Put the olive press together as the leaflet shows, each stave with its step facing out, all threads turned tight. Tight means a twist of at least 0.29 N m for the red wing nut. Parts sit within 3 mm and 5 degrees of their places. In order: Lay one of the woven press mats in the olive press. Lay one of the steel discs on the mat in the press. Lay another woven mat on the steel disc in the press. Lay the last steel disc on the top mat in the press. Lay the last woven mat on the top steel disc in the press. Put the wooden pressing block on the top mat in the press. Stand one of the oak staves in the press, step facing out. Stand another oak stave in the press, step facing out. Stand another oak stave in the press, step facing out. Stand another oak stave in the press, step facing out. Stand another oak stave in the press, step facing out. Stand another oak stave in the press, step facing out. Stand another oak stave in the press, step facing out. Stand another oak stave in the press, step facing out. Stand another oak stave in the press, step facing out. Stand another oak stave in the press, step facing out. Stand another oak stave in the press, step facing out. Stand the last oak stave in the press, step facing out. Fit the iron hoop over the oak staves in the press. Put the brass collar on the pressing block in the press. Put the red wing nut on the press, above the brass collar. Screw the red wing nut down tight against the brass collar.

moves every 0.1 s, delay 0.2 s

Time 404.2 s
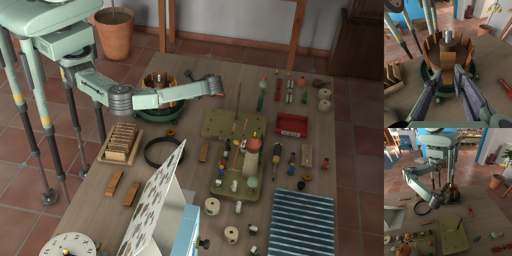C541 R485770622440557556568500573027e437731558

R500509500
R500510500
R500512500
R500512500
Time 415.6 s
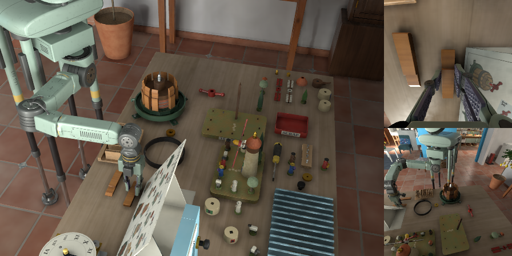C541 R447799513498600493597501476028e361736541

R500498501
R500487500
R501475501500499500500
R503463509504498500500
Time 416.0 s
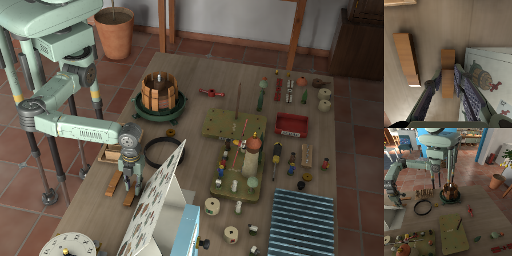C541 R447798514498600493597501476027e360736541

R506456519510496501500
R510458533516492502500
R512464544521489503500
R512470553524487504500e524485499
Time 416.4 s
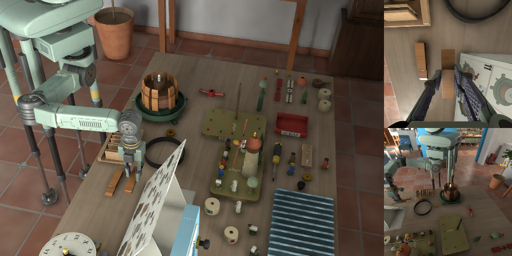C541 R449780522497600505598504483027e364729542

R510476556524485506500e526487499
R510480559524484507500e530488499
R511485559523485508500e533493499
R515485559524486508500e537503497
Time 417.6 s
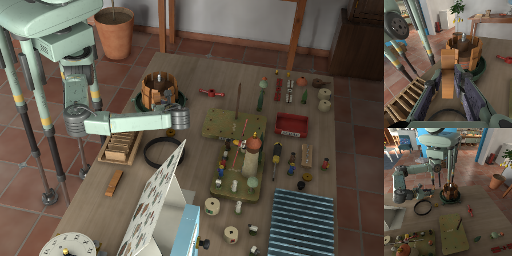C541 R470764595465534587594508534027e401746539

R508515535515505500500e500542504
R502516528508503500500e498534504
R499514520504502500500
R499509511
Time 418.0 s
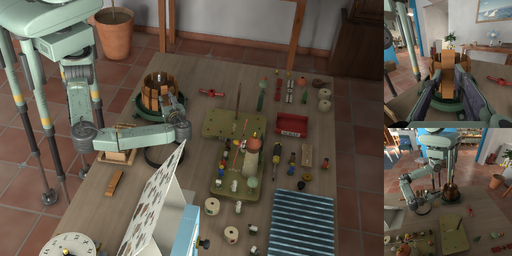C541 R474770611470509595595500530027e402764541

hold
R500501501
hold
hold
hold
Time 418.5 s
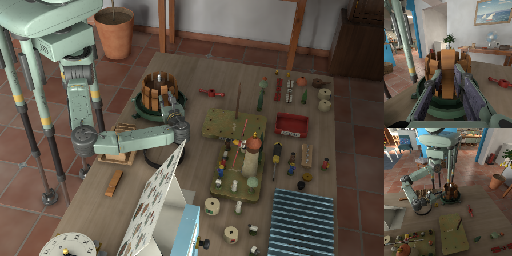C541 R474772614471508595596500529027e402767541

R498502506
R497504512
R498506509
R500507503
R500509500
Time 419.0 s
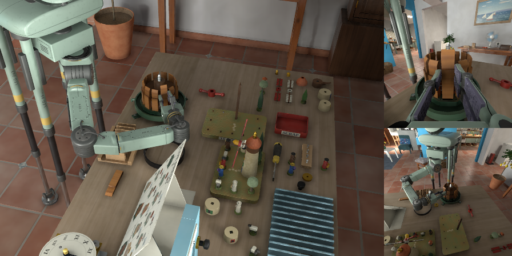C541 R473773617471508595596500529027e402768541

R500510500
R500511500
R500512501
R500508500e500500500
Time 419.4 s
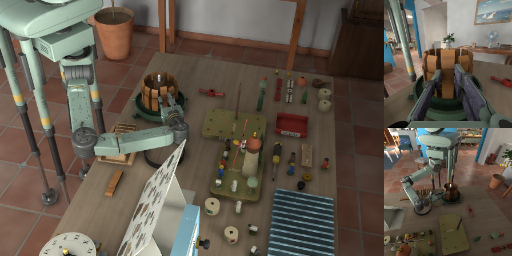C541 R473777617471508595596500529027e402770542

R500502500
hold
hold
R500500500500500500510
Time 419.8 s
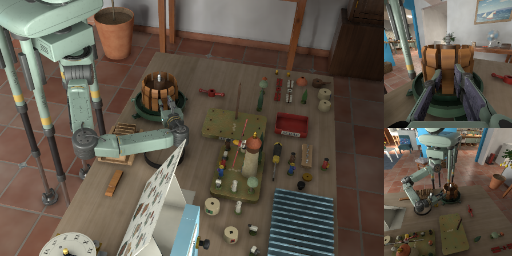C541 R473780617471508595596500529027e402771542

R500500500500500500505
hold
hold
R500500499
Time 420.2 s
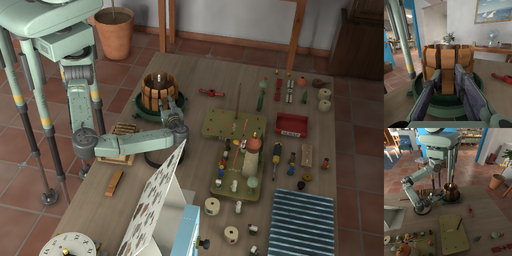C541 R473780618471508595596500529032e402771542

R502498493
R504496487
R506490481498500501500
R506482479494500503490
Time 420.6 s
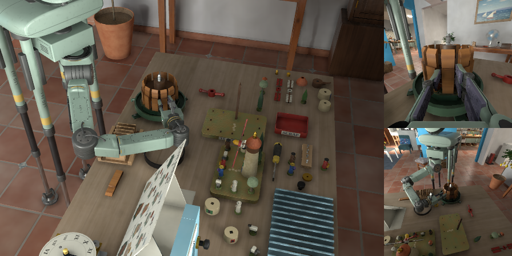C541 R473779615471508595596500529032e402770542

R504469488484501510500e506452494
R502458500475502516500
R499456509471504519500e505418501
R497462514470506519500e503417509
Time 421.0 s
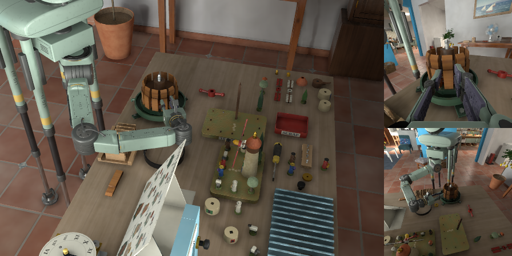C541 R476772609471517594596510527024e403760540

R495471517471509519500e499425515
R493479520471512519500e498444515
R492488520471515517500e497464512
R492493517471517515500e498472511
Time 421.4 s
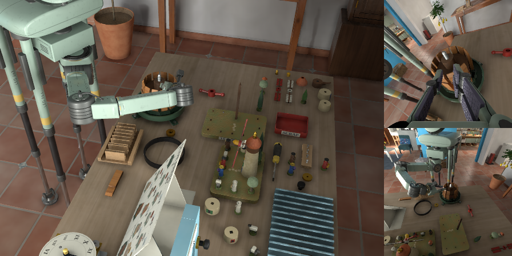C541 R474754616470553579588547502022e404720545

R493496512471519512500e498475511
R495498506471519508500e498478510
R497500502470521505500e499479511
R498501499471522502500e500481511
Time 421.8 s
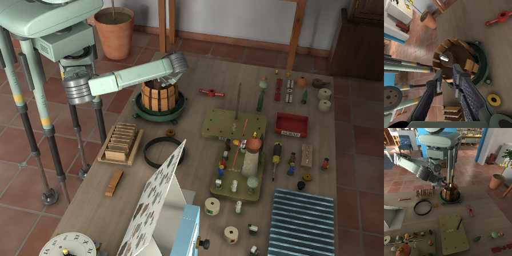C541 R471751622476579557572554457022e403708550

R500502499472523499500e502482511
R502505500473524497500e506485511
R503509501477522495500e509489510
R503513501482519494500e510495507
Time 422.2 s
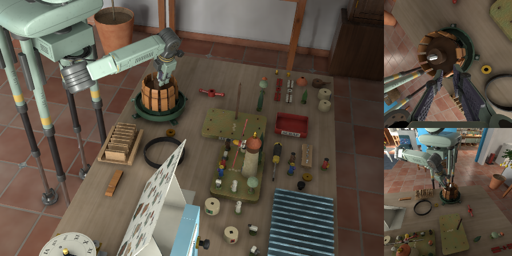C541 R470752622487595528554530421022e403702554

R502518501489513496500e512505501
R501520501494507498500e513513495
R500513501e508511495
R500505500
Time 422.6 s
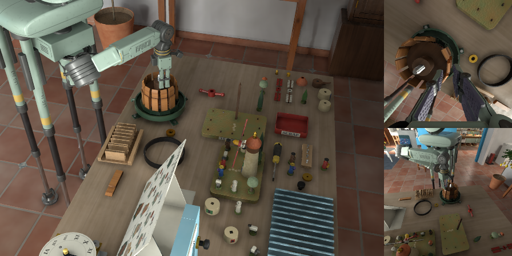C541 R471757622499600503530503405022e408700556

hold
hold
R500508500e506512495
R501516500e511523491
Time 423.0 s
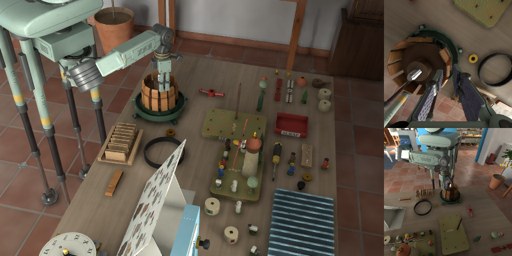C541 R471760622500600501528501404022e410703555

R501520500e514528490
R501518500500500500478e512527491
R501510501e508517495
R500503500
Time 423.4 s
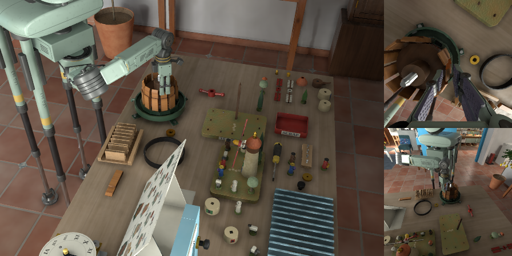C541 R472766622500600501528501404022e414711552

hold
hold
R500500500
hold
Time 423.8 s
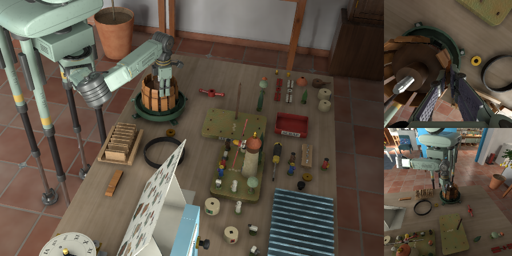C541 R472769622500600501529501404009e416715551

hold
R500499500
R500492500
R501484499
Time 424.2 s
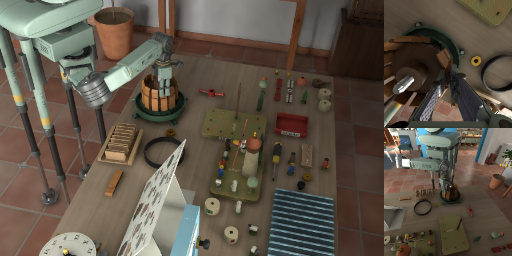C541 R472769622500600501529501404008e416715551

R502481496500498500500
R506482493500495500500
R513486492500488500500
R519490495499479500500
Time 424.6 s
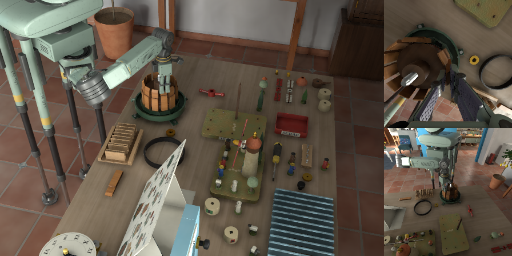C541 R472763622500600501530501405008e415713552

R524494502499471500500
R525498510500467500500
R522501517500466500500
R518502521500466499500
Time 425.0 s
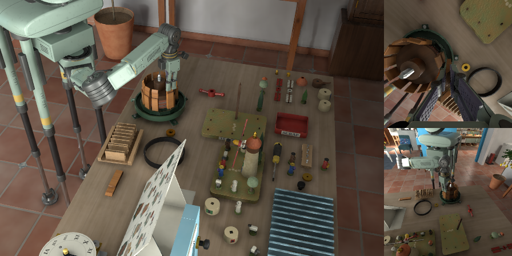C541 R480758620500600501556501417008e421716553

R514502523500468499500
R510503522500471499500
R502506518500478500500
R495508514500485500500
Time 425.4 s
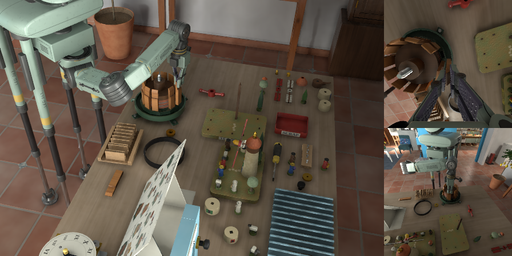C541 R488759630499600500591501459008e437721561

R494506508
R498502503501498500500
R500500500
hold
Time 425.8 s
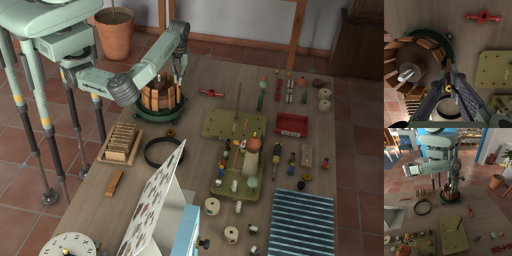C541 R487762635499600500597501477008e439723562

R499500500
R495501502
R491503503
R492506502
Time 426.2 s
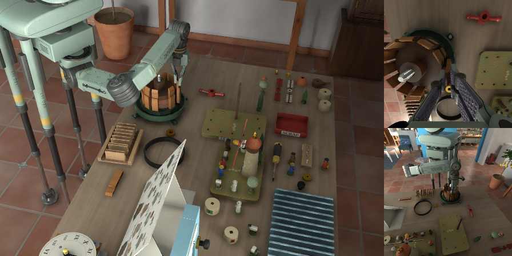C541 R487762635499600501597501477008e439723562

R497507501
R500509501
R500510500
R500512500
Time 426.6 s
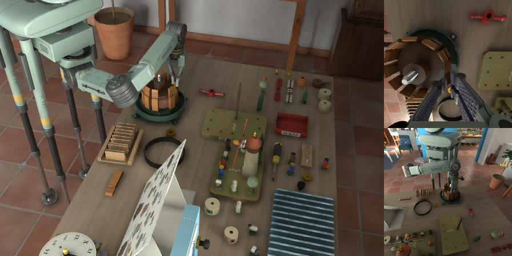C541 R484764636499600501597501477008e438724561

R500512500
R500507500
hold
hold
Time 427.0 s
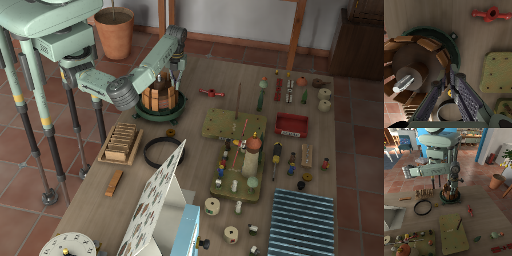C541 R484769636499600501597501477008e438726560

R500503499500500500510
R500503500500500500509
R500502500
hold
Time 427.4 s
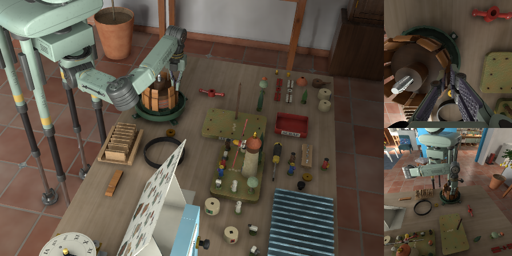C541 R484769636499600501597501477011e438726560

R500492500
R501481500
R499473496
R496473488
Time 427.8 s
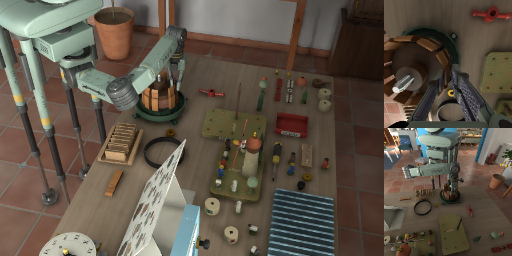C541 R484767636499600501597501477017e438726560

R493477474502499501519e478491488
R488485457503499502500e460489478
R484491446504500503500e451496473
R482495441505500504500e449501475
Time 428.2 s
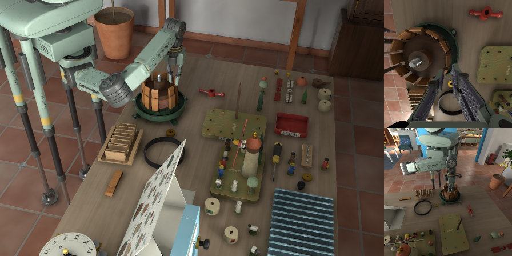C541 R482757628498600502598502478018e433721558

R480499439505500505500e449502479
R479502439505500505500e449501483
R478505442505499505500e453501488
R476509441506499506500e453496493
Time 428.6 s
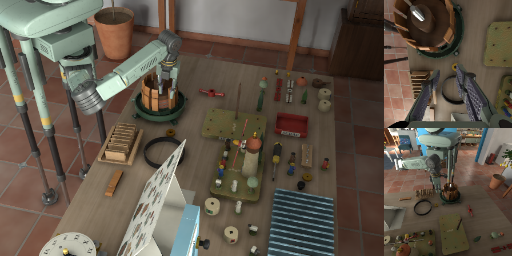C541 R475755602493599510597509478036e411720547

R475512443506500506500e459500495
R474514445505500505500e463499498
R473516444506500504500e465503498
R472517445506500502500e466499501
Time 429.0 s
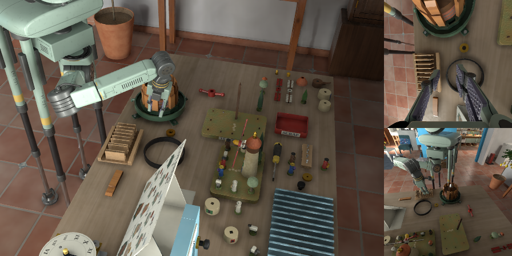C541 R463760573484597520596520480036e387721542

R471519448505500500500e468503501
R469521448504500499500e468501503
R468523450503500497500e468506503
R468524452501501494500e465514503
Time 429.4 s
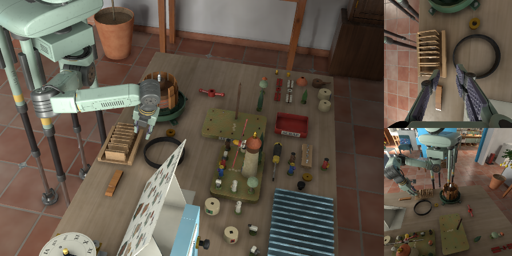C541 R452767553482594528596523482036e376722542

R467527454499502492500e463521503
R465530456498502490500e459524506
R468531462496502490500
R474530470496502491500
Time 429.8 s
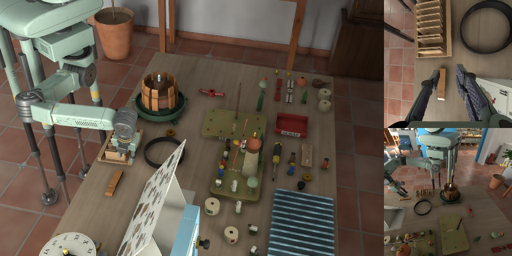C541 R438778531492595530597514481036e360728543

R482528479497502493500
R490526488498502496500
R496519496
R499508499
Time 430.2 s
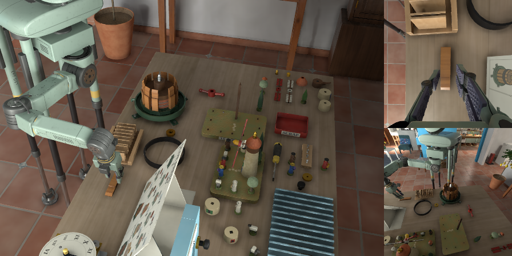C541 R428791519505596527597501477036e347738546

hold
hold
hold
R498508501
R496515502500500500481
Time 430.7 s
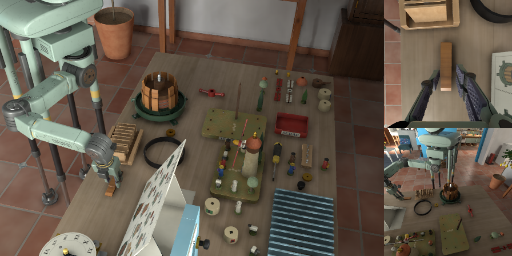C541 R428794519505596526597501477036e345740546

R497512501
hold
hold
hold
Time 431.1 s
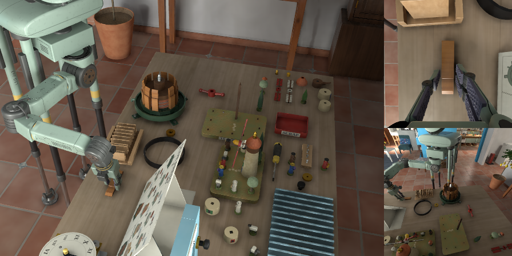C541 R426799519505596526597501477032e344743547

hold
hold
hold
R500498500
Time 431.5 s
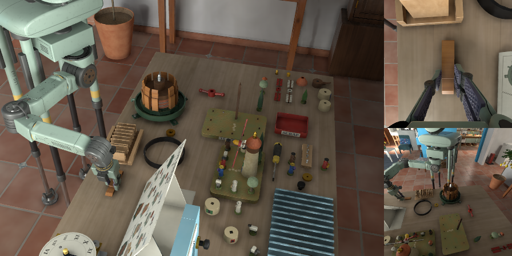C541 R426799519505596526597501477027e344743547

R500487500
R502473502500502501500
R508462510503509505500
R515457520508517509500
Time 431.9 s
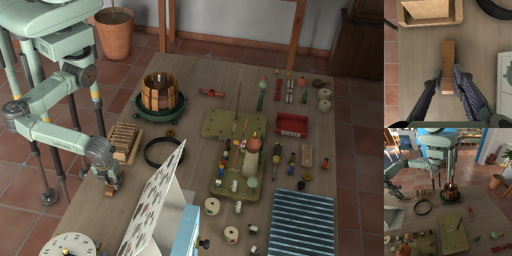C541 R427797519506596526597501477027e344742547

R521463528510523513500
R525469533512529516500
R526475536512530518500e528474497
R524480537511530520500e526475499
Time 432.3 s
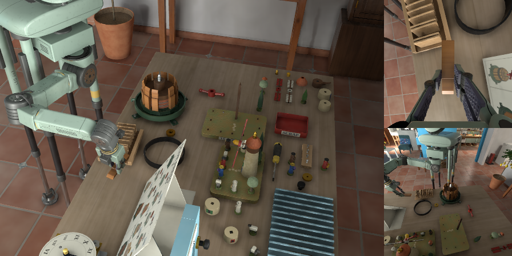C541 R432780527501594533588515456027e351731545

R524483539510530522500e527476500
R523487539509529522500e526478501
R523489539508529523500e525481502
R522491539507528524500e523494498
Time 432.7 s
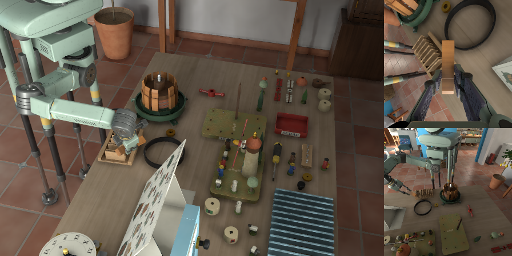C541 R443770543492587549552545428027e363720545

R523491539507527525500e522503495
R523491540507526526500e522505495
R523492539507525526500e522507495
R523493540507525527500e522508495
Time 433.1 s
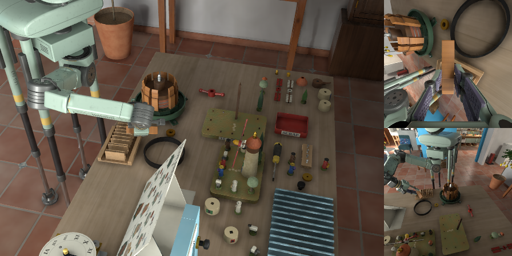C541 R453766561486577562499563422027e374716545

R523494539508523529500e523511495
R523496540508522530500e525508497
R522499540509520531500
R521501540510517532500e527512498
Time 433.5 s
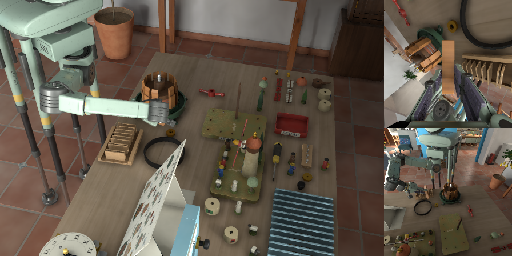C541 R463762581481561577441555441027e387719543

R520505540510514533500e530516498
R519508539509512533500e530514500
R514511535507509528500e524511501
R508514532506506521500e518510501
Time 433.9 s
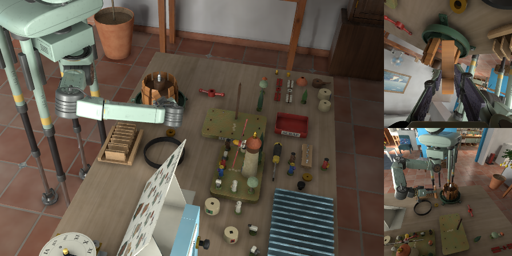C541 R472764599475540588410524464027e400724543

R502515527504504512500
R499513520501502505500
R498508510
R499503503
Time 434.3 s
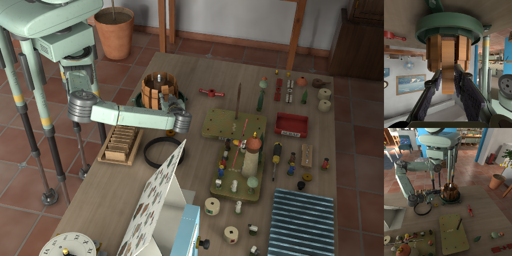C541 R475769611473526593404501472027e405728543

hold
hold
R498502506
R496505512
